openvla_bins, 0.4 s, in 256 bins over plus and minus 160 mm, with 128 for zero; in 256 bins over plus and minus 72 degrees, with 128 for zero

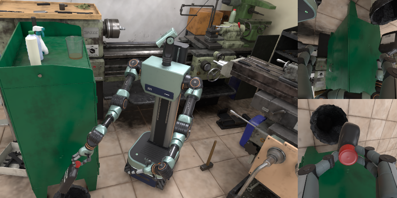R -441 403 1378, -55 76 34, -73 -24 -64, 29, tips 0 -24 145, 12 22 146, -12 24 146. L -65 425 1386, -66 13 74, -69 30 -66, 126, tips 0 75 145, 12 -74 146, -12 -74 146. Camera 1776, 10 -83 -54

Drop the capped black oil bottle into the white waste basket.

124 157 146 128 128 128 29 128 128 128 128 128 128 128 128 128 125 157 147 128 128 128 255 128 128 128 128 128 128 128 128 128
